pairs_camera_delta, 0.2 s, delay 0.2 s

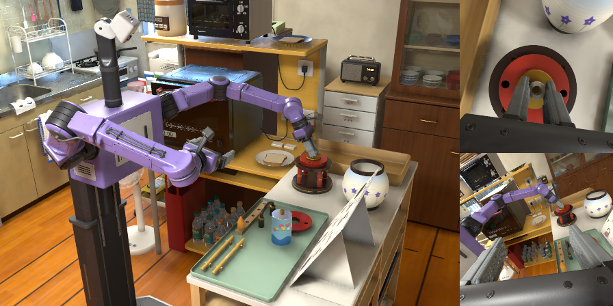R -43 -11 1401, 37 -24 90, 89 37 -27, 94. L 353 -3 2046, 44 88 18, -43 38 -82, 24. Base. Camera 1000, -2 -91 -41

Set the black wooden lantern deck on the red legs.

R: position x=-1 y=+0 z=+0 | L: position x=+0 y=+5 z=+3 rotation rx=+0.0 ry=+0.0 rz=-0.1 grip=-24 | base forward=+0 left=+0 turn_left=+0.0
